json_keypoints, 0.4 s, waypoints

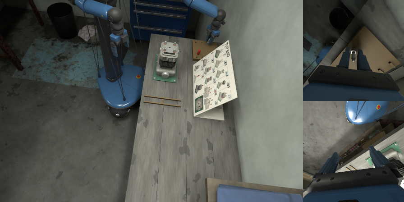R 218 -222 192, 10 0 -99, 0 100 0, 94. L 566 388 50, 0 0 -100, 88 -48 0, 25. Base. Camera 821 -851 1046, -25 45 -86, 81 59 8
{"right": {"points": [205.5, -221.7, 311.8, 217.8, -278.7, 192.4, 217.9, -164.7, 192.4]}, "left": {"points": [566.0, 388.4, 170.0, 585.5, 377.4, 49.9, 546.0, 399.0, 50.0]}, "base": [0.0, 0.0, 0.000]}

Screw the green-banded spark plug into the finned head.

{"right": {"points": [205.5, -221.9, 311.7, 217.8, -278.8, 192.3, 217.8, -164.8, 192.4]}, "left": {"points": [565.6, 388.2, 164.0, 585.6, 377.6, 44.0, 545.9, 398.8, 44.0]}, "base": [-0.5, -0.3, 0.000]}
